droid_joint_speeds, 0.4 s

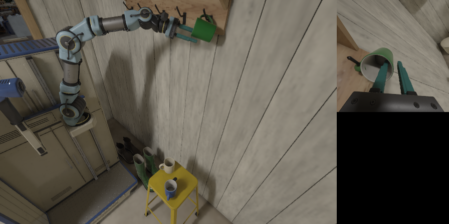R joints 44 14 7 70 -40 29 -79, 668 -626 1549, 54 -80 -27, -53 -8 -84, 26. Torso joints 732. Camera 29 -1079 1719, 56 55 -62, 70 -71 1

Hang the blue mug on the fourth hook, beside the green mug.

[0.03, -0.37, -0.02, 0.45, 0.04, -0.08, 0.03, 0.68, 0.000]
